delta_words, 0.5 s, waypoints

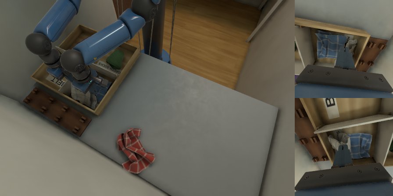R -386 613 348, 5 99 -9, 48 6 88, 2. L -282 613 290, -10 99 -1, -47 -5 -88, 2. Base. Camera 731, -4 93 37, 100 4 0

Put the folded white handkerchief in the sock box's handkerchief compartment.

R right 28 down 40 away 49 tipaway 4 tipright 2 close 2 L right 29 down 40 away 50 tipaway 4 tipright 2 close 2 B500500500
